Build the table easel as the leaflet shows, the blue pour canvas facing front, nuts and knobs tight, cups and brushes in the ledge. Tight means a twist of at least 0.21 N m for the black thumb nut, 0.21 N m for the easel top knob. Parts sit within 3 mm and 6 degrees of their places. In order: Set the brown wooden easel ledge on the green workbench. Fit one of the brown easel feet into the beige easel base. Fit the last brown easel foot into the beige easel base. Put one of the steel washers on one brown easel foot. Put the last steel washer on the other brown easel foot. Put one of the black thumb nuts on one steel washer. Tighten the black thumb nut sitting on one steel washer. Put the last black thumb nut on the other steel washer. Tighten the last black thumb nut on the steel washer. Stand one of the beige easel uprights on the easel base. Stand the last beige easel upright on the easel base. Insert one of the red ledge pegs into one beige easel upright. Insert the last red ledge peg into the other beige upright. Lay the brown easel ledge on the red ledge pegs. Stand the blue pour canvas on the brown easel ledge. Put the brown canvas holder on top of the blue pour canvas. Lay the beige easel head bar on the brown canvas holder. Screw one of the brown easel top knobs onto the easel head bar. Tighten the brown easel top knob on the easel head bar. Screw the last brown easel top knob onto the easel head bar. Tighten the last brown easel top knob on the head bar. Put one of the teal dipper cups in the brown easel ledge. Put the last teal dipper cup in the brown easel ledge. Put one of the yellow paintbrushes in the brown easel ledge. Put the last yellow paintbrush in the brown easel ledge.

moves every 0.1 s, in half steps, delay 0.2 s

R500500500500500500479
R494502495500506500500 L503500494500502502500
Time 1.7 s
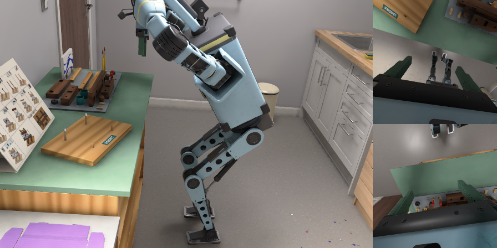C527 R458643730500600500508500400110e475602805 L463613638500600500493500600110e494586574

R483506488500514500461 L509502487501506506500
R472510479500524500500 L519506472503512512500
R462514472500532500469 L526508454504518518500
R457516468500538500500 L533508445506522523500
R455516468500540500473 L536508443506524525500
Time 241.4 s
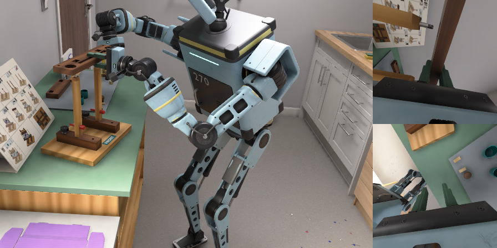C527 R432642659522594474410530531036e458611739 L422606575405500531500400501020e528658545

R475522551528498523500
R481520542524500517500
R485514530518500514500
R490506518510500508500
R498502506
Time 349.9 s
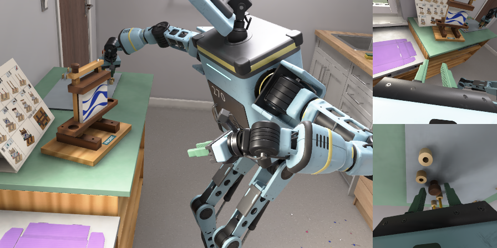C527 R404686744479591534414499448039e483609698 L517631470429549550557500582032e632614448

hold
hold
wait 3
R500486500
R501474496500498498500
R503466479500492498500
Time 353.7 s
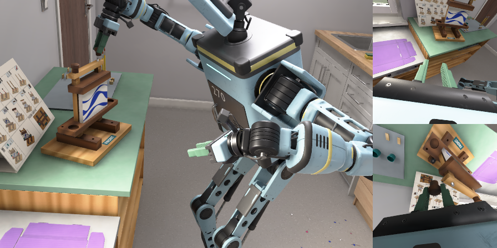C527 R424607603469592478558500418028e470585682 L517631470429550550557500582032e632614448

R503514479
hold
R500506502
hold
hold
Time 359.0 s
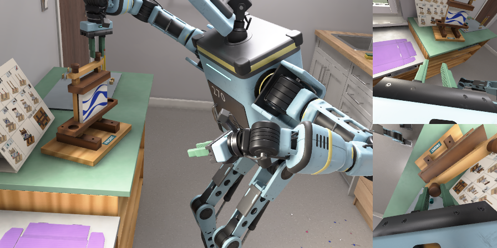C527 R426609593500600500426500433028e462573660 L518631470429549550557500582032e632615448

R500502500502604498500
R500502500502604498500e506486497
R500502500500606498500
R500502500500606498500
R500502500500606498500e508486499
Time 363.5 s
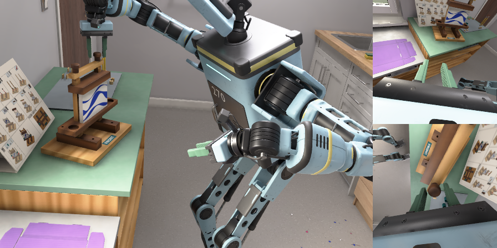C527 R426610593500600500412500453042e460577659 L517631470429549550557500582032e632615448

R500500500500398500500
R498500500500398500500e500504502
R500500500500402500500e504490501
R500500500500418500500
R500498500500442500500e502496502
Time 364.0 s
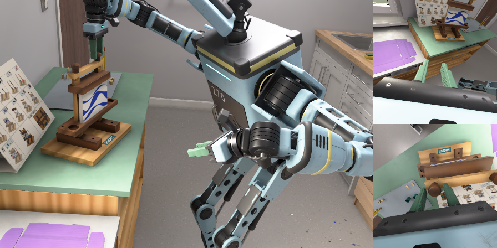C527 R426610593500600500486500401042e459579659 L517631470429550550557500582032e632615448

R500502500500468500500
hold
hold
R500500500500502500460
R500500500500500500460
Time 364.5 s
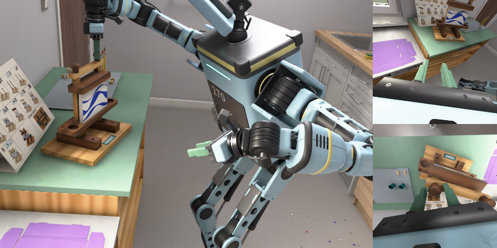C527 R426610593500600500522500403042e460578659 L517631470429549550557500582032e632615448

R500500500500500500465
hold
R500500500500504500500
R500500500500522500500
R500500500500544500500
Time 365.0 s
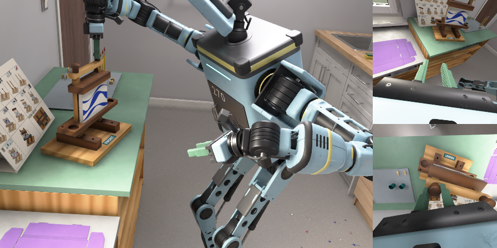C527 R426610593500600500522500402028e460578659 L517631470429549550557500582032e632615448

R500500500500572500500
R500500500500594500500e504490501
R500500500500602500500
R500500500500604500500
R500500500500606498500e506486501
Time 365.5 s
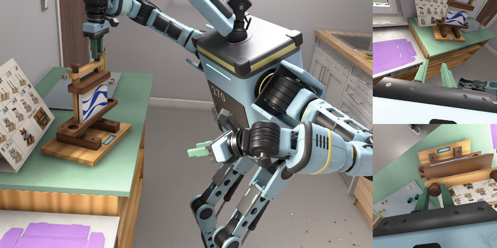C527 R426610593500600500463500407028e460577660 L517631470429549550557500582032e632615448

R500500500500606498500
R500500500500604500500
R500500500500604500500
R500500500500606498500e506486499
R500500498500604498500
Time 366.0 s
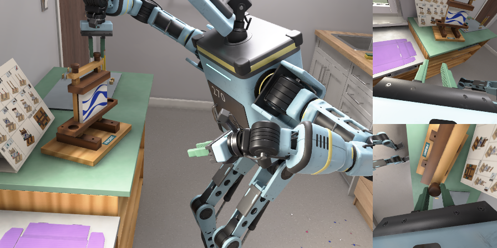C527 R426610593500600500402500478028e462574660 L517631470429549550557500582032e632615448

R500500498500606498500
R500500500500606498500e506486501
R500500500500604498500
R502500498500604498500
R502500498500606500500
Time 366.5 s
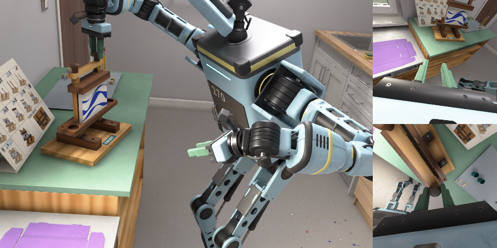C527 R426610593500600500427500568028e463571660 L517631470429549550557500582032e632615448

R500500500498606500500e508484501
R500500500498606500500
R500500500498604498500
R500500500498604498500
R498500500500606500500
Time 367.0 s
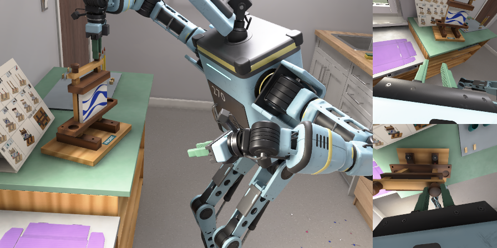C527 R426610593500600500516500599028e465567660 L518631470429549550557500582032e632614448

R500500500500606500500e502498500
R500500500500604500500
R500500500500606500500e498506502
R500500500500602500500
R500500502500584500500
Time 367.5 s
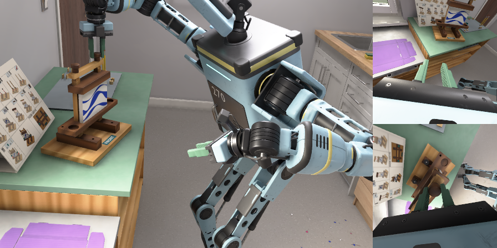C527 R426610592500600500590500543028e466565659 L517631470429549550557500582032e632615448

R500500502500560498500
R500500500500532498500
hold
hold
R500500502500500500514
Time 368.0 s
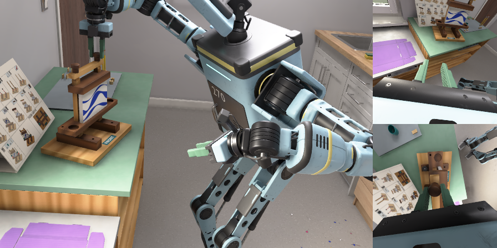C527 R426610592500600500599500487028e466565659 L517631470429549550557500582032e632615448

hold
hold
hold
R500500498500496498500
R500500498500478500500
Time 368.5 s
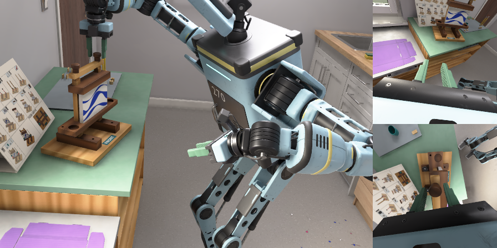C527 R426610593500600500599500487042e466565660 L517631471429549550557500582032e632615448

R500500500500456500500
R500502502500428500500
R500500500500406500500e494512503
R500500500500398502500
R500500500500396502500
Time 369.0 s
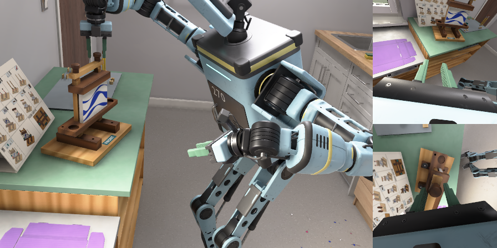C527 R426610593500600500596500528042e465567660 L517631470429549550557500582032e632615448

R500502500500396500500
R500500500500396500500e496510501
R500500500500396502500
R500500500500394502500
R500500500500396500500
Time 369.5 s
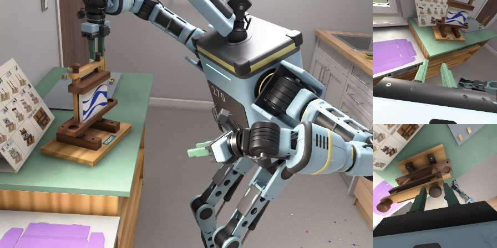C527 R426610593500600500531500595042e463570660 L517631470429550550557500582032e632615448

R500500500500396500500e496508501
R500500500500394500500
R500500500500396500500
R500502500500396500500
R500500500500396500500e498508500
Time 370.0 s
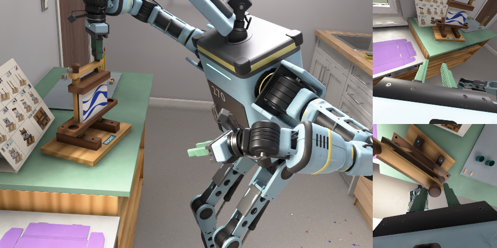C527 R426610593500600500439500579042e462573660 L517631470429549550557500582032e632614448

R500500500500394500500
R500498500500394500500
R500498500498394500500
R500502500500396500500e498508502
R500502500500396502500
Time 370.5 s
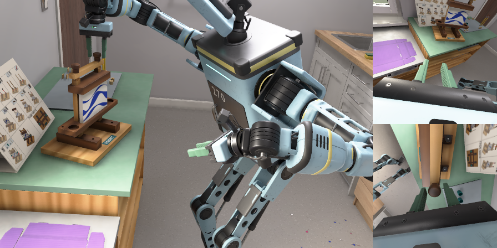C527 R426610593500600500400500494042e460576659 L518631470429549550557500582032e632615448

R500500500500396502500
R500500500500394500500
R500500500500394500500e500500500
R500500500500394500500e504488501
R500500500500398500500
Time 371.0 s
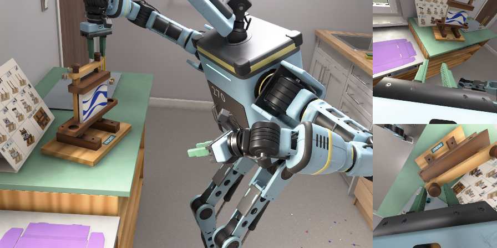C527 R426610593500600500449500414042e459579659 L517631470429549550557500582032e632615448

R500500500500418500500
R500500500500440500500e500504502
R500500500500468500500
R500500500
R500498500500498500500
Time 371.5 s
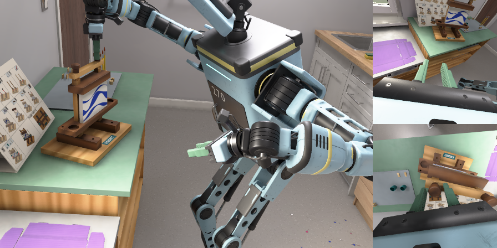C527 R426610593500600500520499402042e460579659 L517631470429550550557500582032e632615448

R500500500500500500460
R500500500500500500460
R500500500500500500460
hold
R500500500500504500500
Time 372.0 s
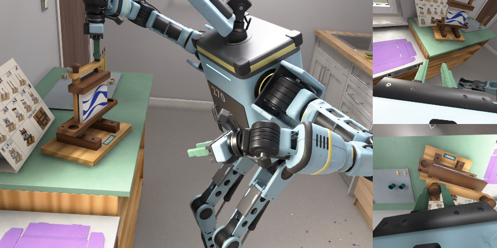C527 R426610593500600500522500403029e460579659 L517631470429549550557500582032e632615448

R500500500500522500500
R500500500500546500500
R500500500500572500500
R500500500500594500500e504488501
R500500500500602500500
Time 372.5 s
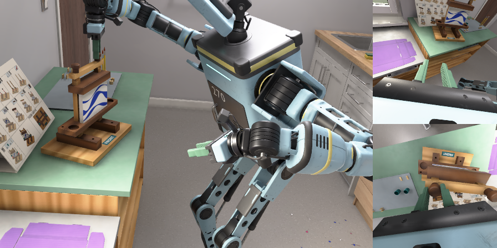C527 R426610593500600500499500400028e460579659 L517631470429549550557500582032e632615448

R500500500500604500500
R500500500500604498500e506486501
R500500500500606498500
R500500500500606500500
R500500500500604500500
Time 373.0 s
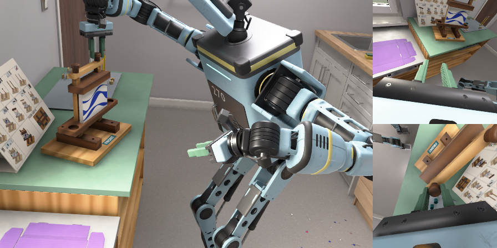C527 R426610593500600500418500443028e461576660 L517631470429549550557500582032e632614448

R500500500500604498500e504490499
R500500500500604498500
R500500500500606498500e506488501
R502500498500606498500
R502500498500606498500
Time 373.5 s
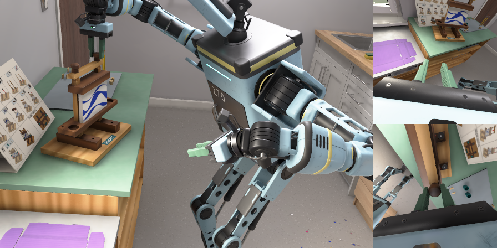C527 R426610593500600500406500535028e462573660 L517631470429549550557500582032e632615448

R500500498498606498500e508484501
R500500500498606498500
R500500500498606498500
R500500500500606498500
R500500498500604500500e508484499
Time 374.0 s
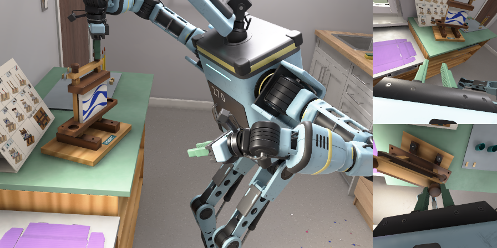C527 R426610593500600500477500597028e464569660 L518631470429549550557500582032e632615448

R500500500498604500500
R500500500498604500500
R500500500500604500500
R500500500500604500500e502498502
R500500500500606500500
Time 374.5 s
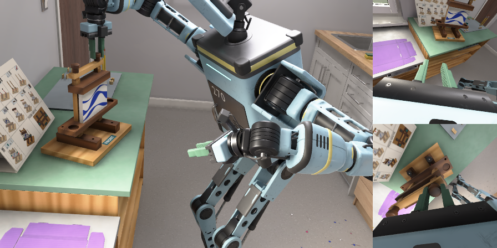C527 R426610593500600500567500574028e465566660 L518631470429549550557500582032e632615448

R498500500500602500500
R500500500500582500500
R500500500500560500500
R500500500500534500500
hold
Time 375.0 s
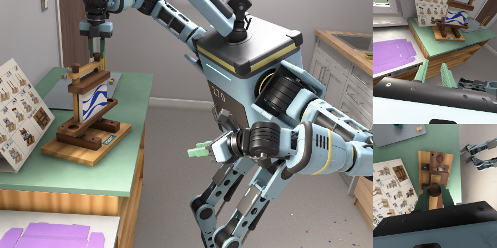C527 R426610593500600500600500497028e466564659 L517631470429549550557500582032e632615448

hold
R500500500500500500514
hold
hold
hold
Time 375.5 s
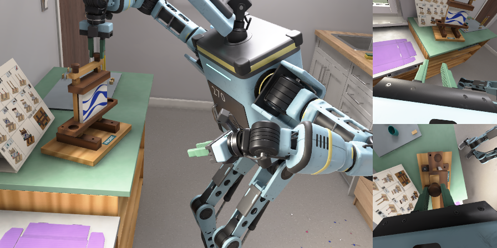C527 R426610593500600500599500487037e466564659 L517631470429549550557500582032e632615448

R500500500500496498500
R500500500500476500500
R500502500500454500500
R500500502498426500500e497508505
R500500500498404500500
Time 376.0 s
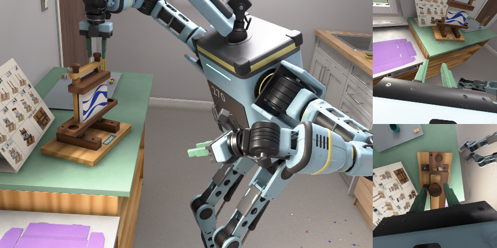C527 R426610593500600500600500499042e466564659 L517631470429549550557500582032e632615448

R500500500500394502500
R500502500500392502500
R500500500500392500500e494512501
R500500500500392500500
R500500500500392502500
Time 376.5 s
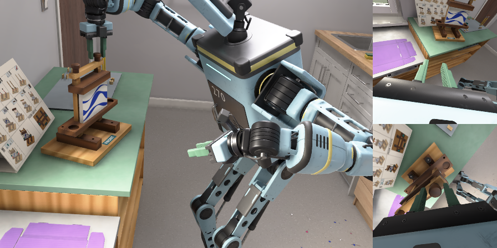C527 R426610593500600500563500578042e464568660 L517631470429549550557500582032e632615448

R500500500500394502500
R500500500500392500500e496510501
R500500500500392500500
R500500500500392502500
R500500500500392502500
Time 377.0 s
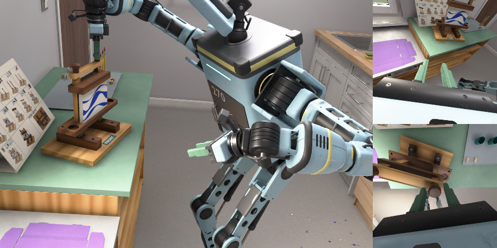C527 R426610593500600500469500595042e463571660 L517631470429549550557500582032e632615448

R500500500500392500500e496508499
R500500500500392500500
R500500500500394500500
R500502500500394500500
R500500500500392500500e498506500
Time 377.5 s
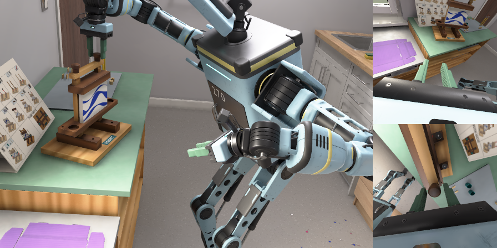C527 R426610593500600500403500525042e461574660 L517631470429549550557500582032e632615448

R500500500500390500500
R500500500500392500500
R500500500500392500500
R498500500500392500500e498508500
R500500500500396500500
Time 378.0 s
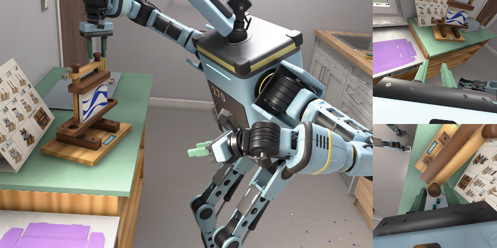C527 R426610593500600500426500432042e460577660 L518631470429549550557500582032e632615448

R500500500500414500500
R500500500500438502500
R500500500500466500500
hold
R500500500
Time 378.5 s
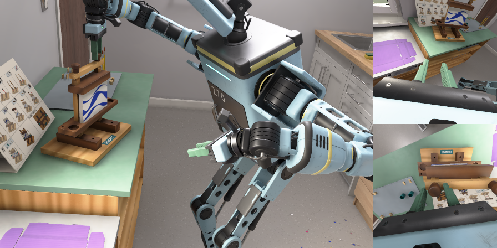C527 R426610593500600500494500400042e459580659 L517631470429549550557500582032e632615448

R500500500500500500460
R500500500500500500460
R500500500500500500460
R500500500500500500471
R500500500500504500500
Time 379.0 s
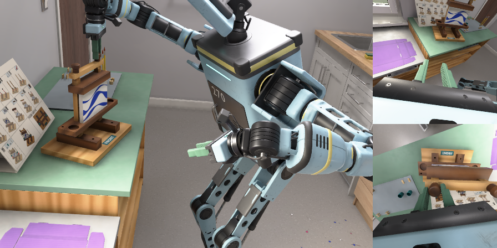C527 R426610593501600500496500400029e459580659 L517631470429549550557500582032e632615448

R500500500500522500500
R500500500500546500500
R500500500500576500500e505490503
R500500500500596500500
R500500500500606500500
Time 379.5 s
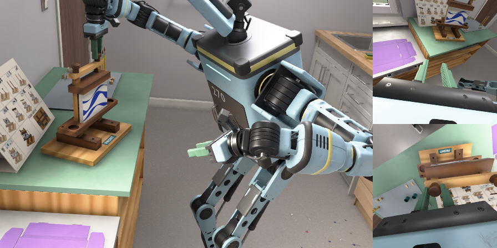C527 R426610593500600500473500404028e459580659 L517631470429549550557500582032e632615448

R500500500500608500500e507486503
R500500500500608500500
R500500500500606500500
R500500500500608500500
R500500500500608498500e507488503
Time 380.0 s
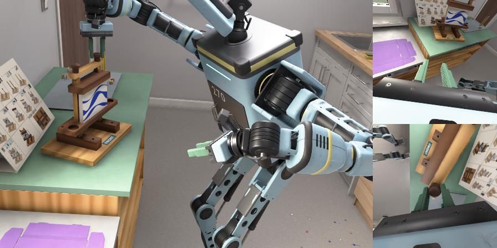C527 R426610593500600500405500469028e460576660 L517631470429549550557500582032e632615448

R500500498500608498500
R500500498500610500500
R500500500500610500500
R500502500498608498500e506486501
R500500498498608498500
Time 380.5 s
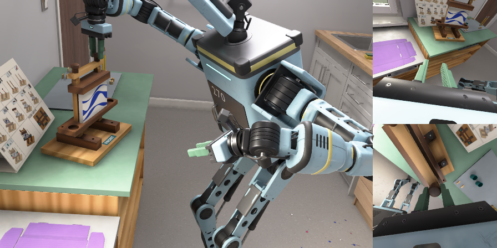C527 R426610593500600500423500563028e462574660 L517631471429549550557500582032e632615448

R500500498500608498500
R500500498500606498500
R500500500498608500500e506484499
R500500500498608500500
R500502500500608500500
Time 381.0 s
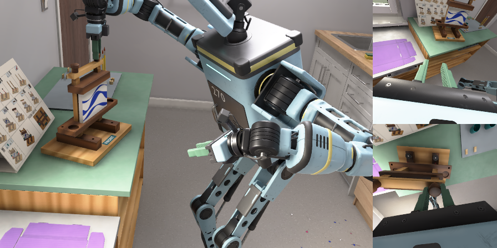C527 R426610593500600500511500599028e463571660 L517631470429549550557500582032e632615448

R500500500500608500500
R498502500498610500500e510480498
R498502500500610498500
R500500500500606498500
R500500498500588500500
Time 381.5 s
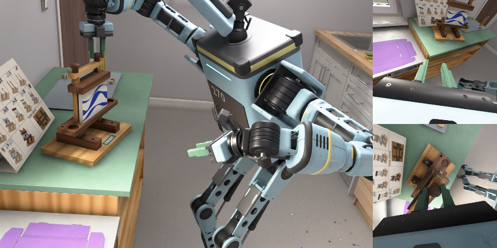C527 R426611593500600500589500545029e465567660 L517631471429549550557500582032e632615448

R500500500500564500500
R500500500500536500500
hold
R500500500500504500500
hold
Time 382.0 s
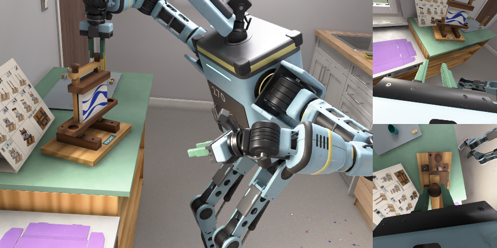C527 R426611593500600500599500488029e466564659 L517631470429549550557500582032e632615448

R500500500500502500514
hold
hold
hold
hold
hold
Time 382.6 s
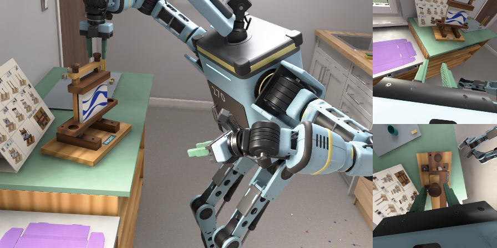C527 R426611593500600500599500487042e466564659 L517631470429549550557500582032e632615448

R500488500
R498472500500500500503
R499458504
R494452511502498500500
R479452534509496503500
R466458561515494504504
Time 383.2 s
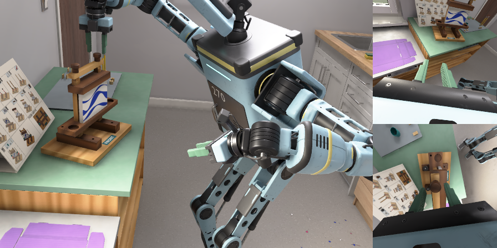C527 R426604593500600500599500487045e467563659 L517631470429549550557500582032e632615448

R453470583519492503500e509490503
R447482594521490505503
R444490599523490504500
R444500599523490504500
R441516597525488504500
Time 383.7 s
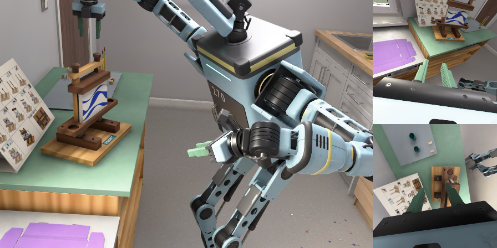C527 R414595612496599515600505495052e469560659 L517631470429549550557500582032e632615448

R445536594527488504500
R454560579527488504500e487536520
R466582561527490502500
R476598540527490502500
R484604527525490502500
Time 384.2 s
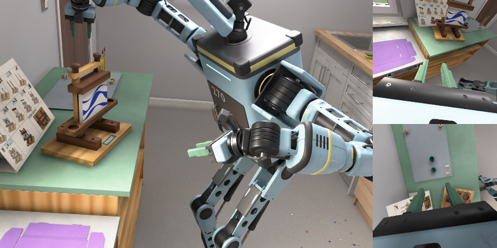C527 R400604635491593536600508507052e467565662 L517631470429549550557500582032e632615448

R491606520522490500500e481548509
R491606518522492500500e480550503
R491606518522492500500e481544495
R489604518522492500500e480542487
R491604518522492500500e478554488
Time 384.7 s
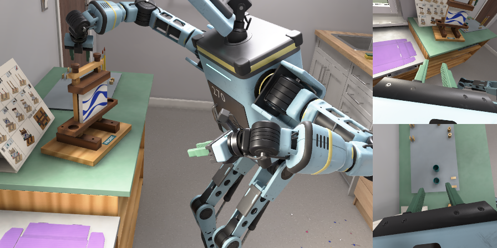C527 R396632642486583554598506516052e462577664 L517631470429549550557500582032e632615448

R491604518522492500500e479554483
R489604518522490500500e481562481
R489598518522492500500e482564479
R490584516516494501500e487558482
R493574517512494500500e492556491
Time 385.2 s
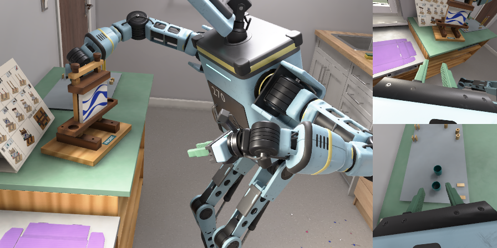C527 R393660647481570569597502525052e456592660 L517631470429549550557500582032e632615448

R492548515506496501500
R496532515
R497514509
hold
hold
